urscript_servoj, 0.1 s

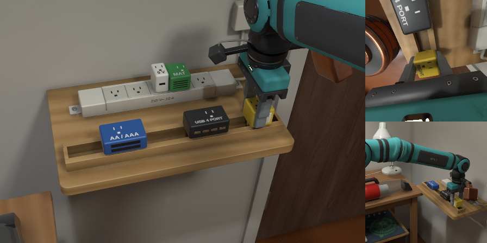R joints 9 5 105 0 71 92, 682 -94 42, 0 0 -100, 98 -19 0, 43. Camera 177 355 621, 63 -37 -68, -46 -88 5
servoj([0.1508, 0.0818, 1.8290, 0.0007, 1.2312, 1.6114])
rq_move(155)

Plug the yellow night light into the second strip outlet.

servoj([0.1509, 0.0800, 1.8222, 0.0010, 1.2409, 1.6112])
rq_move(178)
